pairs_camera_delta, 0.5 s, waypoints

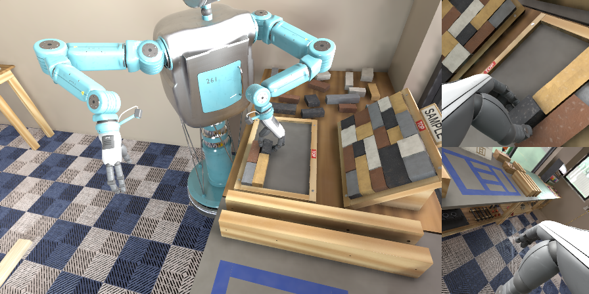R -294 83 776, 10 74 67, 7 66 -75, 96, tips 15 -12 123, 21 106 124, 4 106 125. L 183 -4 993, -19 67 72, -94 -33 6, 34, tips 16 -22 124, 21 -71 126, 4 -71 125. Base. Camera 715, -10 -74 -67

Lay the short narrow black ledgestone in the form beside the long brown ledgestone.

R: position x=+0 y=+0 z=+0 | L: position x=+0 y=+0 z=+0 grip=+14 thumb thumb_x=-1 thumb_y=+8 thumb_z=+0 index index_x=+0 index_y=-7 index_z=+0 middle middle_x=+0 middle_y=-6 middle_z=+0 | base forward=+0 left=+0 turn_left=+0.0
